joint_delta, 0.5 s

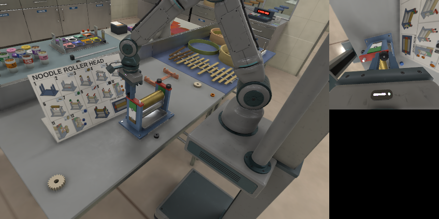R joints -22 30 5 109 -4 41 128, 491 209 190, 0 0 -100, 99 -16 0, 25. Torso joints 596. Base. Camera -50 713 717, 44 -64 -63, -76 -64 12

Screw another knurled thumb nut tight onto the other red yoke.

R454497444501539497668490 B500500500
